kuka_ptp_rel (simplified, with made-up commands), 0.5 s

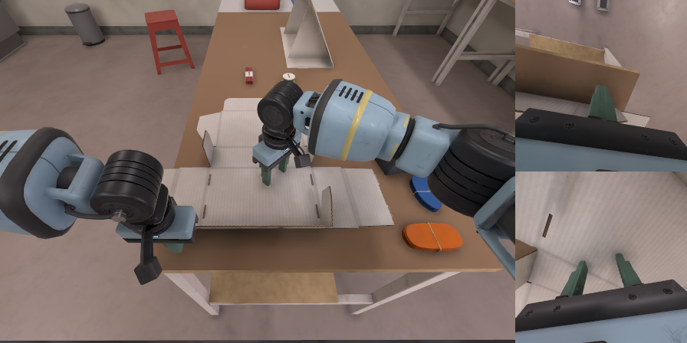R joints 107 13 -86 73 77 -87 16, 573 -45 15, 0 0 -100, -70 71 0, 50. L joints 116 44 -100 130 -103 82 -93, 378 160 37, 1 0 -100, 1 100 0, 0. Torso joints 352. Base. Head 0 52. Camera 208 0 486, 62 0 -78, 0 -100 0

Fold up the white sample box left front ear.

R: PTP_REL {A1 0.03, A2 -0.10, A3 0.05, A4 -0.29, A5 -0.03, A6 0.02, A7 -0.20}
L: PTP_REL {A1 1.58, A2 0.25, A3 -0.37, A4 -13.31, A5 3.61, A6 -2.64, A7 -13.71}
SET_torso({t1 -2.0})
